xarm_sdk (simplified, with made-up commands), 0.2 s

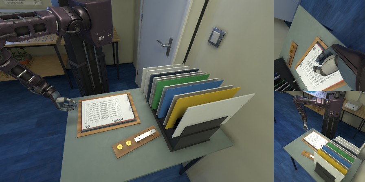R 211 -350 126, 75 64 -17, 17 -44 -88, 12, tips 13 27 104, 18 52 105, 4 52 105, -11 53 102, -23 54 92. Base. Camera 703 -518 660, -39 61 -70, 81 59 6
arm.set_servo_cartesian([211.3, -349.6, 126.5, -101.0, -25.8, -44.9])
arm.set_gripper_position(126)
arm.move_thumb(12.8, 27.4, 104.0)
arm.move_index(17.5, 51.7, 105.1)
arm.move_middle(3.5, 52.1, 105.2)
arm.move_ring(-11.0, 52.6, 102.0)
arm.move_little(-23.3, 54.3, 91.9)
base.move(0.0, 0.0, 0.0)

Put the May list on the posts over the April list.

arm.set_servo_cartesian([246.6, -314.5, 144.0, -98.0, -34.9, -41.4])
arm.set_gripper_position(132)
arm.move_thumb(12.6, 27.2, 104.0)
arm.move_index(17.4, 51.3, 105.1)
arm.move_middle(3.6, 52.2, 105.2)
arm.move_ring(-11.0, 52.7, 102.0)
arm.move_little(-23.3, 54.4, 91.8)
base.move(0.0, 0.1, 0.0)
